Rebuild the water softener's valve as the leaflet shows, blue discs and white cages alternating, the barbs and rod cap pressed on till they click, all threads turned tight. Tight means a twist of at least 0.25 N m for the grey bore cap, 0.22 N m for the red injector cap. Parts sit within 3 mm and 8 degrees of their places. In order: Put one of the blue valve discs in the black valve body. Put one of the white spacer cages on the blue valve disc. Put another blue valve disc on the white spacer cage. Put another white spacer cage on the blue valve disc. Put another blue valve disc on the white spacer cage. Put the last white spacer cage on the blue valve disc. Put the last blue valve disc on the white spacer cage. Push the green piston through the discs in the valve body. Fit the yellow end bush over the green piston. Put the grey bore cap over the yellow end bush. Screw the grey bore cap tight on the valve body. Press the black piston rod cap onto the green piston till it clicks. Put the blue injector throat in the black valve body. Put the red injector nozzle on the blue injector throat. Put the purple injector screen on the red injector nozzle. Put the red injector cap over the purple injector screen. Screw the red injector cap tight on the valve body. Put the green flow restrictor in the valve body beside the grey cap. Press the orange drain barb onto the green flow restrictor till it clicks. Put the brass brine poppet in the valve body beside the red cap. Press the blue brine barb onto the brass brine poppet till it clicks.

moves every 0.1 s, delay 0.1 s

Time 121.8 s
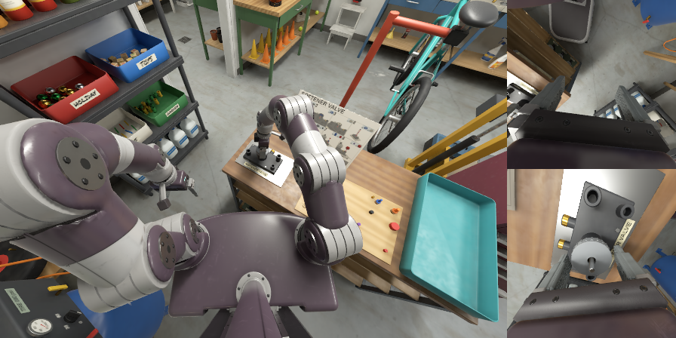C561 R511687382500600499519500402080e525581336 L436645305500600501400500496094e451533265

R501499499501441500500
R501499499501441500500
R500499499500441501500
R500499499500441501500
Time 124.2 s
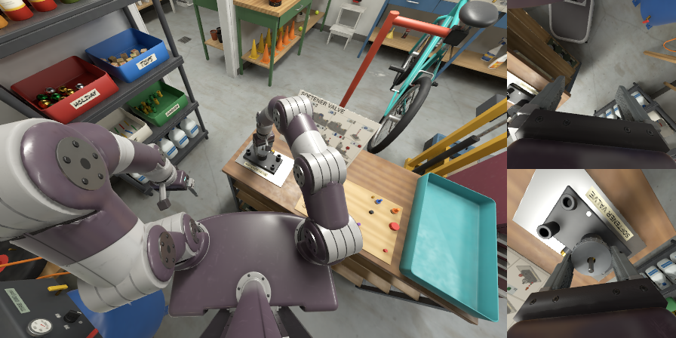C561 R511687382501600501401501483068e525581335 L436645305500600500400500496094e450533265

R500499499499560501500
R500499499499559501500
R500499499500559500500
R500499499500559500500
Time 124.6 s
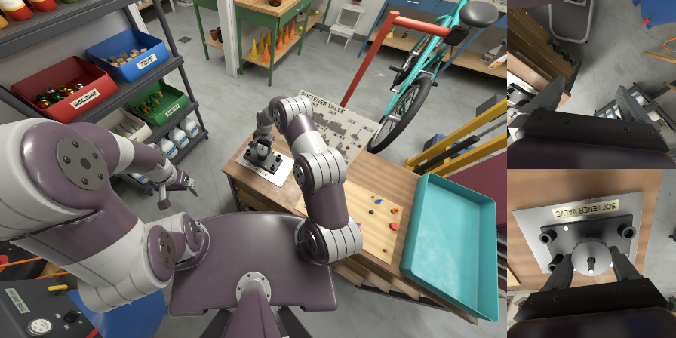C561 R512687382500600500418500557068e525581335 L436645305500600500400500496094e451533265

R500499499500559500500
R500499499500559500500
R500499499499559500500
R500499499499559500500
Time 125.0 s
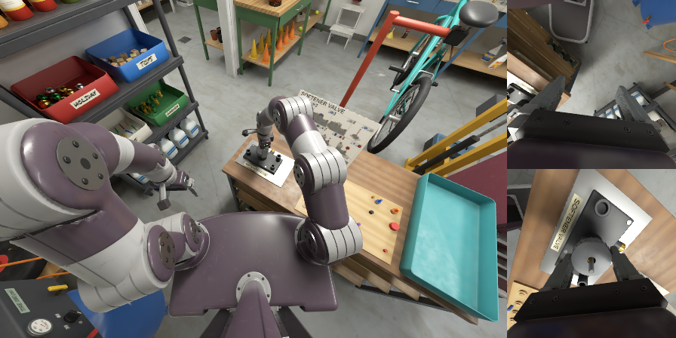C561 R512687382500600500503500600068e525581335 L436645305500600501400500496094e450533265

R500499499499559500500
R500499499499559500500
R500499499499555500500
R500499499499535500500
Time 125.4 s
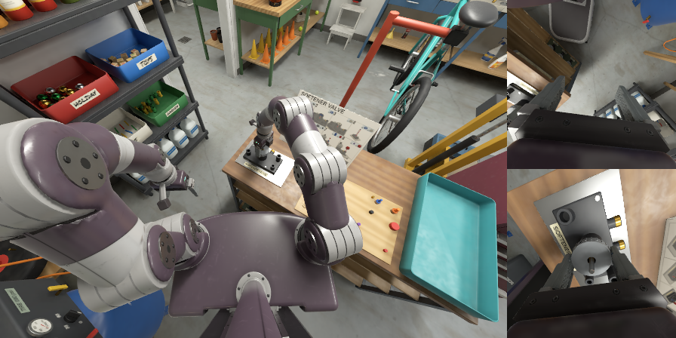C561 R512687382500600500577499563068e525581335 L436645305500600500400500496094e450533265

hold
R500498499500502501500
hold
hold
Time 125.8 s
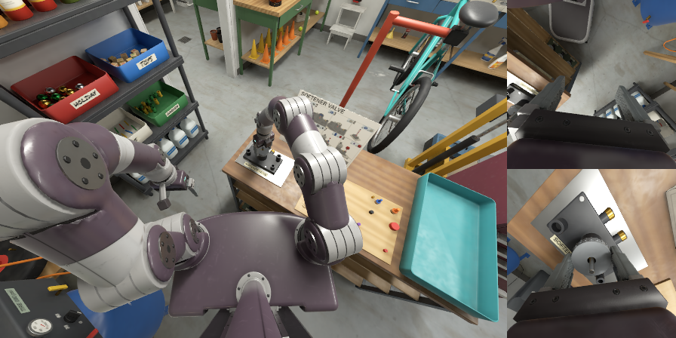C561 R512687382501600500584499554068e525581335 L436646305500600500400500496094e451533265

R500498499500500501512
hold
hold
hold
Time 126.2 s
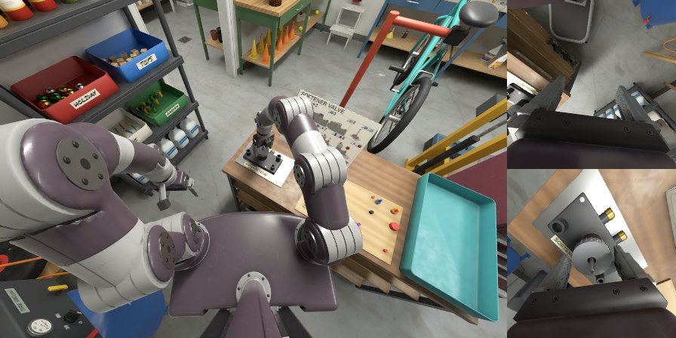C561 R511687382500600500584500554080e525581335 L436645305500600501400500496094e451533265

R501500499500496500500
R501500499500475500500
R500499499500453500500
R500499499500443500500
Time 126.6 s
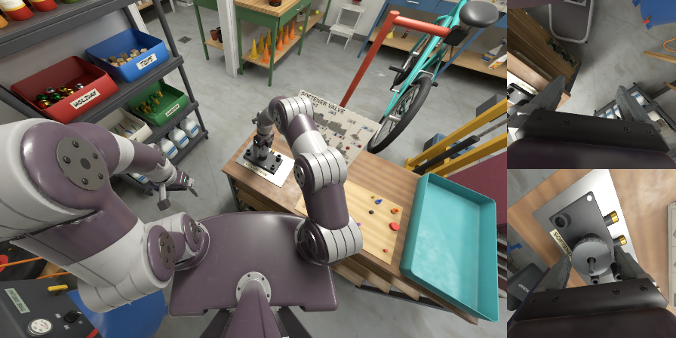C561 R512687382500600500568500573080e525581335 L436646305500600500400500496094e451533265

R500499499500441500500
R501499499500441501500
R501499499501441501500
R501499499501441501500
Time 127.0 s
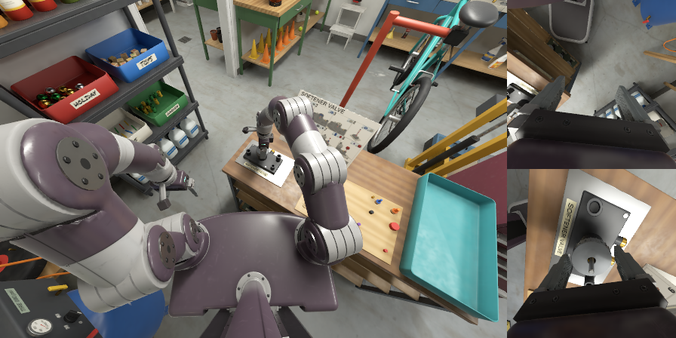C561 R512687382500600500477500597080e525581335 L436646305500600500400500496094e451533265

R500499499500441500500
R500499499500441500500
R500500499500441500500
R501499499500441501500
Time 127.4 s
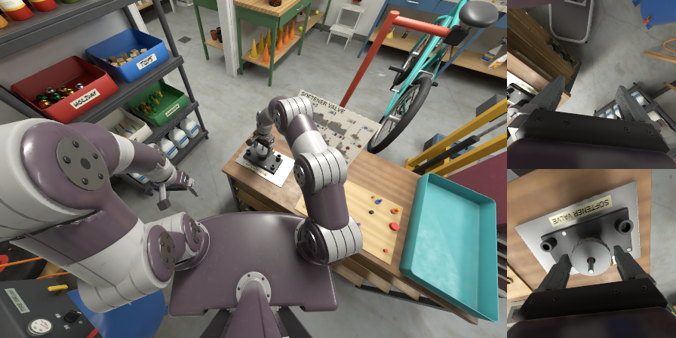C561 R511687382500600500410500544080e525581335 L436645305500600500400500496094e451533265

R501499499500441501500
R501499499501441500500
R500500499501440500500
R500499499500440500500
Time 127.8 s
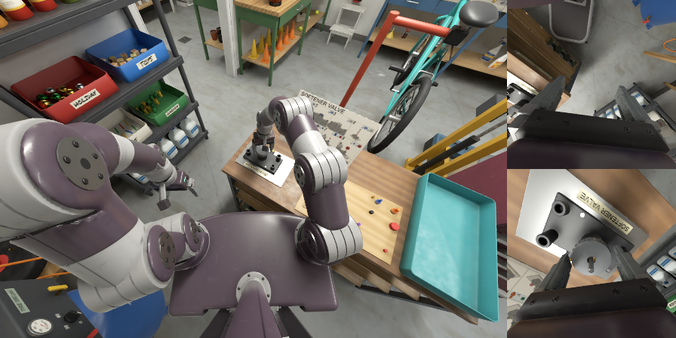C561 R511687382500600500409500458080e525581335 L436645305500600500400500496094e451533265

R501499499500441500500
R501499499501441501500e500497503 Le500500499
R501499499501441501500
R501499499500441500500
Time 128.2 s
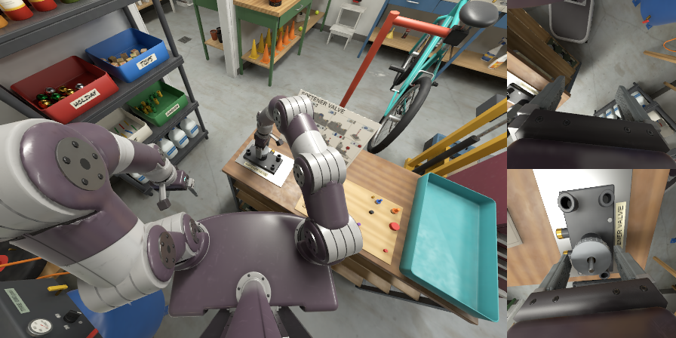C561 R512687382500600500464500407080e525580335 L436645305500600501400500496094e451533265

R500499499500441500500
R500499499501441500500
R500499499501441501500
R501499499501441500500
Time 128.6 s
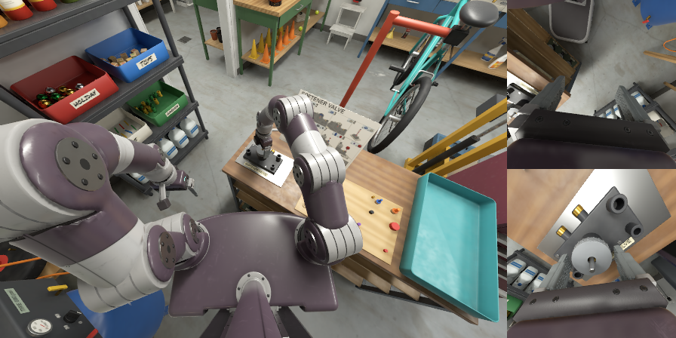C561 R511687382500600500559500419080e525580335 L436645305500600501400500496094e451533265

R501499499501441500500
R500499499500441500500
R500499499500445501478
R501499499500466501500
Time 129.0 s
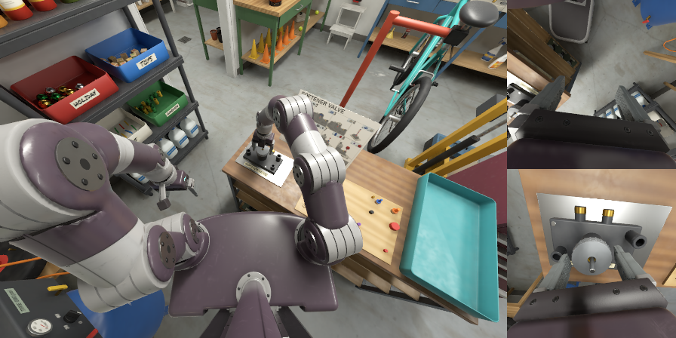C561 R511687382500600500598499482080e525580335 L436645305500600500400500496094e451533265

R501499499501488500500
R500499500501498500500
R500499500500504500500
R500499500500525500500
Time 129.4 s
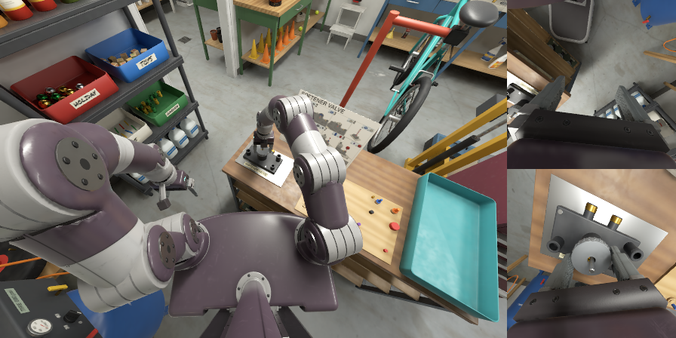C561 R511687382500600500600500501069e525580336 L436645305500600501400500496094e451533265

R500499500500547500500
R500499500500557500500
R500499500500559500500
R500499499499560499500
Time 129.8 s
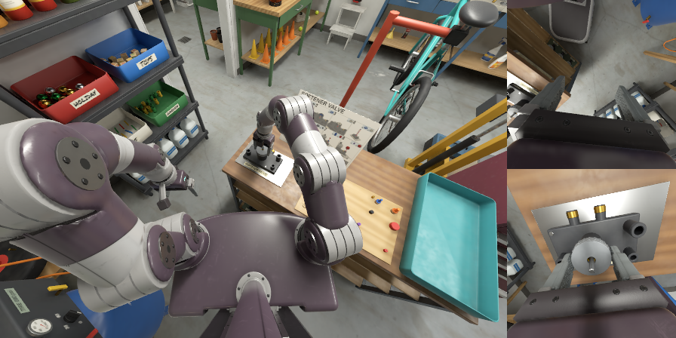C561 R511687382500600500573500431069e525580335 L436645305500600500400500496094e451533265

R500499499499560499500
R501499499499560499500
R501499499499560500500
R501499499499559500500
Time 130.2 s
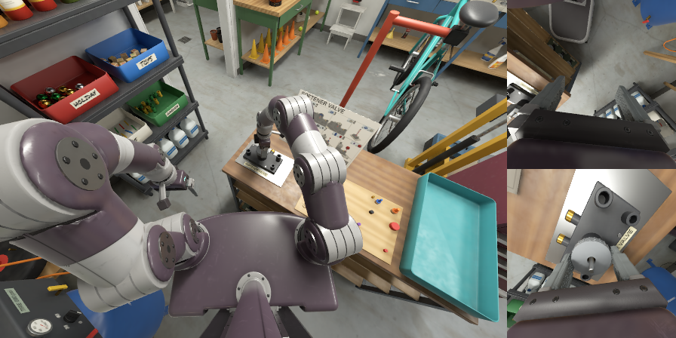C561 R512687382500600501492501400069e525580335 L436645305500600500400500496094e451533265

R501499499498559500500
R500499499498559500500
R500499499498559501500
R500499499499559501500
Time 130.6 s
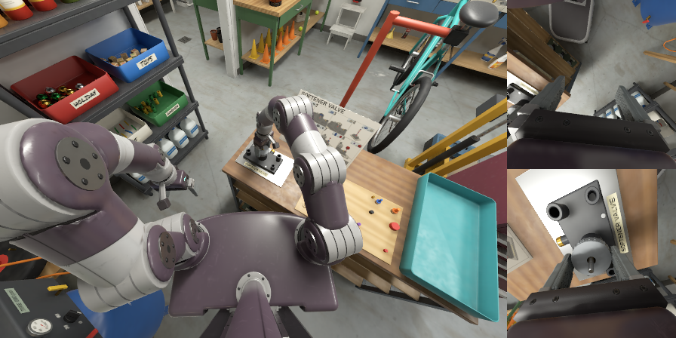C561 R512687382501600501425501434069e525581335 L436645305500600500400500496094e451533265

R500499499499560501500
R500499499499560501500
R500499499500559501500
R500499499500559501500
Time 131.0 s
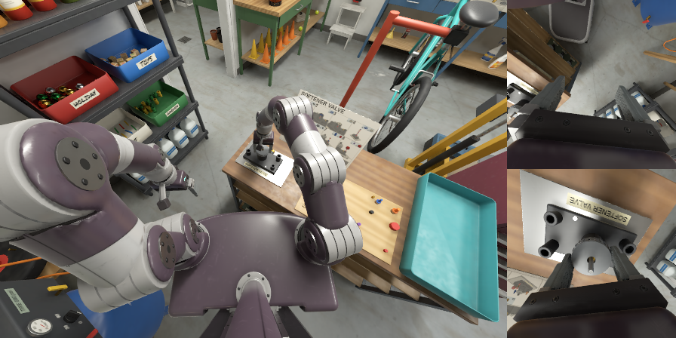C561 R512687382501600500401501516069e525581335 L436645305500600500400500496094e451533265

R500499499500559501500
R500499499500559500500
R500499499500559500500
R500499499500559500500
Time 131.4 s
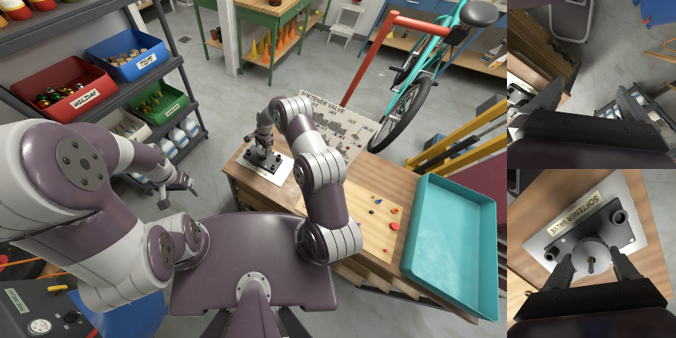C561 R512687382500600500460500592069e525581335 L436645305500600501400500496094e450533265

R500499499500559500500
R500499499500559500500
R500499499499559500500
R500499499499559500500
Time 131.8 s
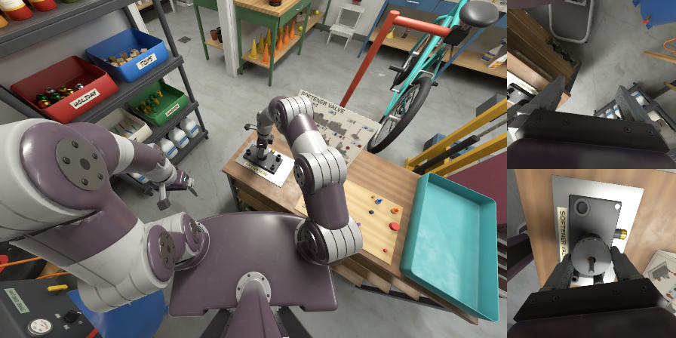C561 R512687382500600500545500589069e525581335 L436645305500600501400500496094e451533265

R500499499499555500500
R500499499499535500500
hold
R500499499500502500500
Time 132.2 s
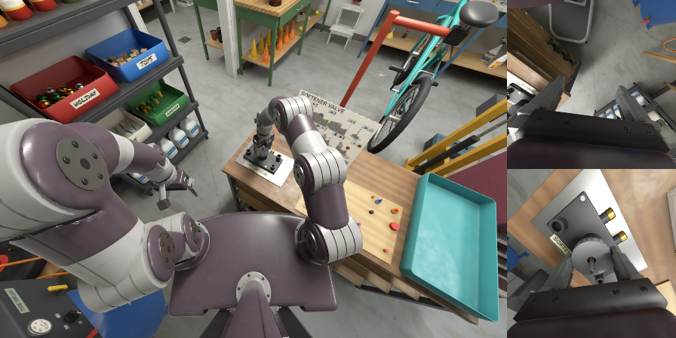C561 R512687382500600500584500554069e525581335 L436645305500600500400500496094e451533265

hold
hold
R500499499500500500511
hold
R500499499
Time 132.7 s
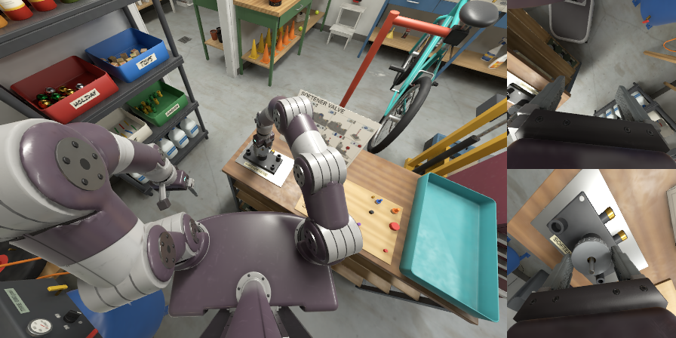C561 R511687382500600500584500554080e525581335 L436645305500600500400500496094e451533265

hold
R501499499500496501500
R501499499500476501500
R501499499500455500500
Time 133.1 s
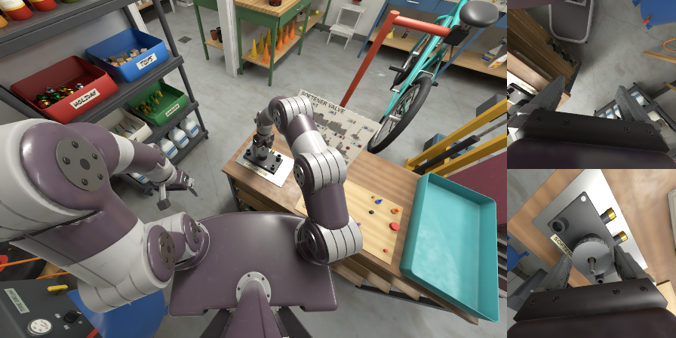C561 R512687382500600500575500566080e525581335 L436645305500600500400500496094e451533265

R500499499501444500500
R500499499501442501500
R501499499500442501500
R501499499500443500500
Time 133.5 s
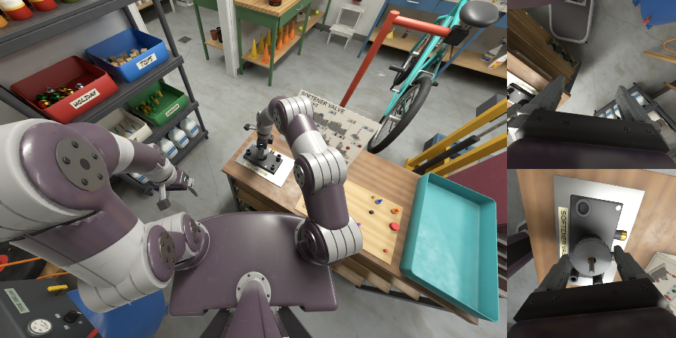C561 R512687382500600500501500600080e525581335 L436645305500600501400500496094e451533265

R500499499501443500500
R500499499501442500500
R501499499500442500500
R501499499500443500500
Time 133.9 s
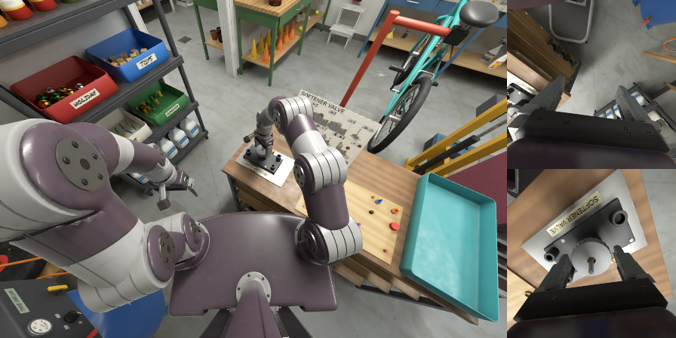C561 R512687382500600500425500566080e525581335 L436645305500600500400500496094e451533265

R501499499500443501500
R500499499500443501500
R500499500500442500500
R500500499501446500478
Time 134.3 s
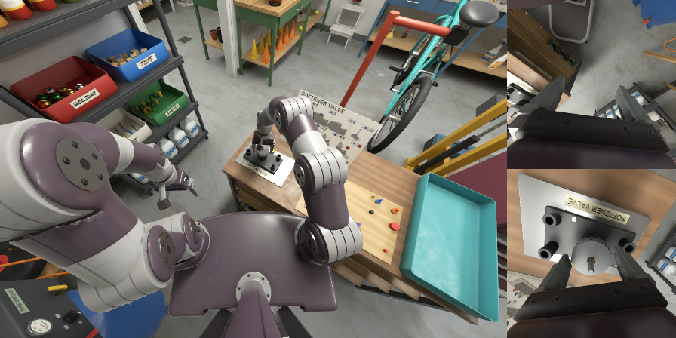C561 R511687382500600500401500486080e525581335 L436645305500600500400500496094e451533265

R501500499501466500500
R501499499500488500500
hold
R500499499500504500500
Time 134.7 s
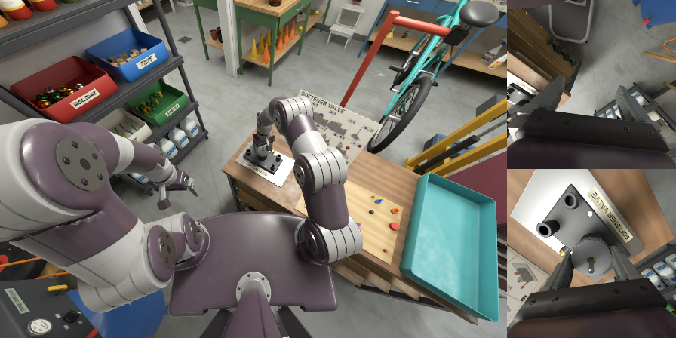C561 R512687382500600500410500457068e525581335 L436645305500600500400500496094e451533265

R500499499500524500500
R500499499500546500500
R500499499500556500500
R500499499499558500500
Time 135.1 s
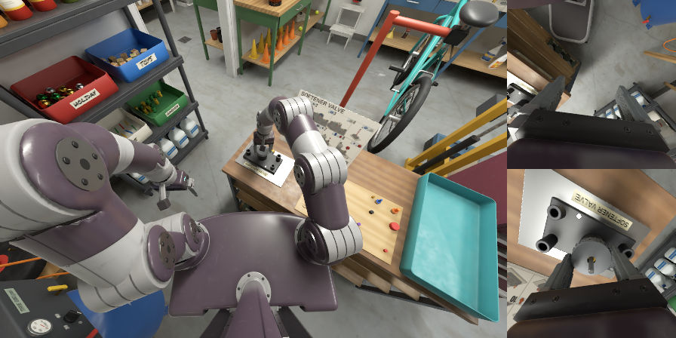C561 R511687382500600500400500501068e525581335 L436645305500600500400500496094e450533265

R500499499499558500500
R500499499499558499500e499498503 Le500500499
R500499499499558499500
R500499499499558499500
